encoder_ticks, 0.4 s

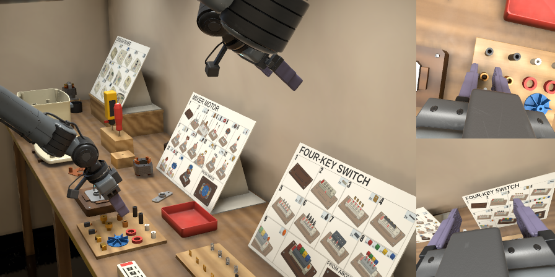R joints 28 62 -46 132 -56 -71 136, 471 -281 481, 74 -16 -65, -28 -95 -9, 94. L joints -13 7 -15 68 -2 -27 4, 353 192 43, 44 -11 -89, -25 -97 0, 27. Torso joints 758. Base. Camera -417 -1061 720, 63 72 -31, 75 -66 0
2368,2748,1525,3555,1411,1237,3600,94,1903,2131,1875,2827,2023,1739,2099,27,758,0,0,2048

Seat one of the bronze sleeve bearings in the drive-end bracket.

2368,2748,1526,3555,1412,1237,3600,94,1910,2128,1873,2806,2025,1752,2097,27,758,0,0,2048
